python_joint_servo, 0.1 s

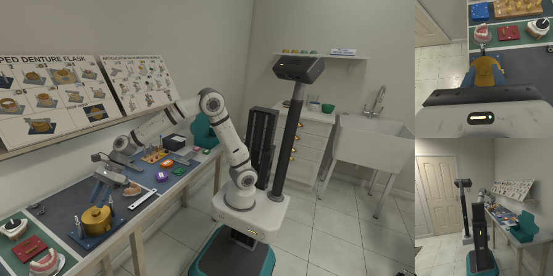R joints 45 22 101 -127 -38 -84, 573 -360 121, 68 2 -74, 1 -100 -1, 38. Torso joints 347. Base. Camera 873 263 645, -79 -46 -40, -52 85 4
arm.servo_j([0.788, 0.376, 1.769, -2.210, -0.661, -1.461])
arm.gripper.move(0.038)
torso.move(0.347)
base.move(0.000, 0.000, 0.000)

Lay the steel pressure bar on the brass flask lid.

arm.servo_j([0.854, 0.286, 1.872, -2.071, -0.683, -1.614])
